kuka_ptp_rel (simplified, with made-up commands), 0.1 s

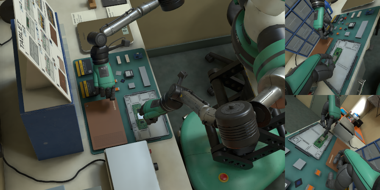R joints 66 20 -61 60 91 -72 -69, 564 -43 32, 0 0 -100, -9 100 0, 16, tips 18 25 107, 17 69 108, 6 44 74, -10 41 66, -22 39 60. L joints -61 139 41 126 46 -42 80, 410 106 46, -13 7 -99, -89 42 15, 0, tips 32 -78 94, 29 -110 122, 5 -41 64, -10 -38 59, -22 -37 55. Torso joints 228. Base. Camera 604 914 1370, -10 -57 -82, -99 15 1

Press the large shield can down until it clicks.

R: PTP_REL {A1 0.46, A2 -0.78, A3 0.33, A4 -2.66, A5 0.23, A6 -0.43, A7 -1.83}
R: GRIP(16.2)
